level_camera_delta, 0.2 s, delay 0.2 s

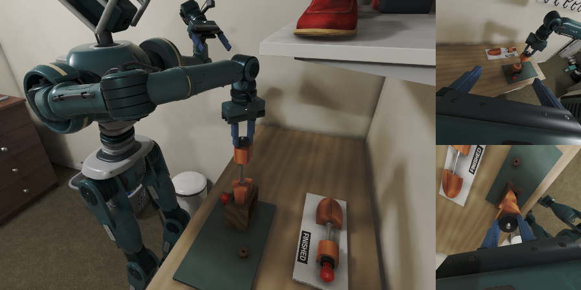R 63 375 653, 1 100 0, -92 1 -40, 36. L -13 177 994, 47 56 -68, -78 -10 -62, 110. Base. Camera 686, -1 51 86, 100 3 0

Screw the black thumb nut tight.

R500499500501587500494 L500500500
